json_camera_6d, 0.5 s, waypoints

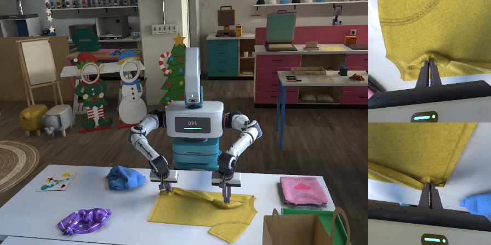R -78 341 1741, 13 60 79, -98 -2 17, 4. L 202 364 1613, 9 78 62, -98 -2 17, 5. Base. Camera 1725, -4 -93 -35
{"right": {"position": [-0.078, 0.341, 1.741], "rotation": [-0.116, 0.802, -0.586, -0.985, -0.017, 0.172], "gripper": 0.004}, "left": {"position": [0.202, 0.364, 1.613], "rotation": [-0.150, 0.623, -0.768, -0.984, -0.022, 0.174], "gripper": 0.005}, "base": [0.000, 0.000, 0.000]}

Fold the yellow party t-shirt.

{"right": {"position": [-0.078, 0.349, 1.742], "rotation": [-0.112, 0.826, -0.553, -0.985, -0.018, 0.173], "gripper": 0.000}, "left": {"position": [0.201, 0.385, 1.612], "rotation": [-0.147, 0.633, -0.760, -0.984, -0.017, 0.175], "gripper": 0.006}, "base": [0.000, 0.000, 0.000]}
